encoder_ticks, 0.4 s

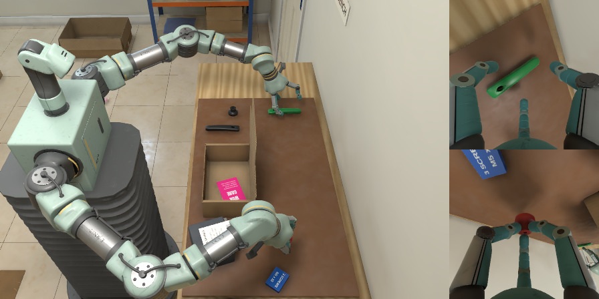R joints 83 43 -74 77 -117 83 88, 668 -244 106, 38 33 -87, -23 94 25, 16, tips 0 -14 145, 15 9 145, -14 8 145. L joints 100 36 -119 53 -93 58 2, 737 381 70, 46 0 -89, 89 2 46, 96, tips 0 56 147, 48 -28 147, -48 -28 147. Torso joints 374. Base. Camera 516 -794 1077, -2 67 -74, 100 1 -2
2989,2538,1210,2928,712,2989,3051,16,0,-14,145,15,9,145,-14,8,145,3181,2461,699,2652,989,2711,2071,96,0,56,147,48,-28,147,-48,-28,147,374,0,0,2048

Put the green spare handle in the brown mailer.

2989,2538,1210,2928,713,2989,3051,1,0,-12,143,11,7,143,-8,5,141,3179,2458,699,2644,989,2708,2066,96,0,56,146,48,-28,146,-48,-28,147,375,0,0,2048
